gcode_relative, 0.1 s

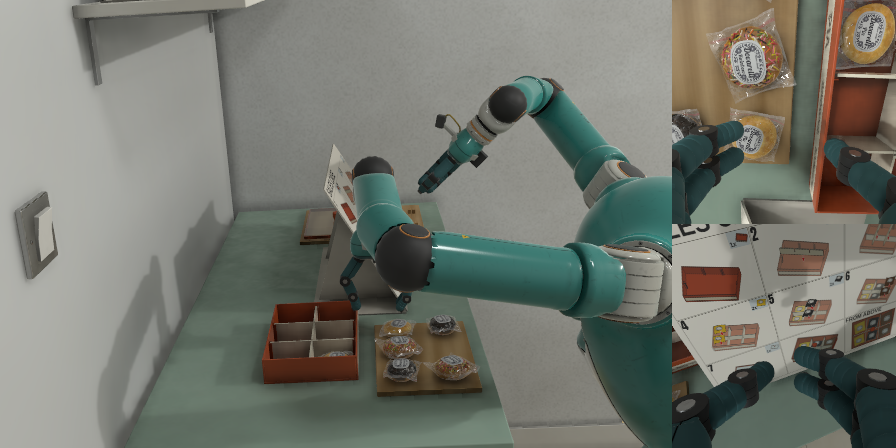R 462 -190 230, 71 -3 -71, -5 -100 -1, 15, tips 0 -16 145, 12 16 147, -12 15 147. L 502 87 86, 1 -1 -100, 97 25 1, 62, tips 0 40 146, 12 -39 147, -12 -39 147. Base. Camera 142 1418 671, 29 -91 -30, -96 -29 -6

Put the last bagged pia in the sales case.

T1 G91 G1 X0.0 Y0.0 Z0.0 A0.0 B0.0 C0.0 S14.7
T2 G91 G1 X-4.1 Y-7.7 Z0.5 A0.0 B0.0 C-3.6 S62.7
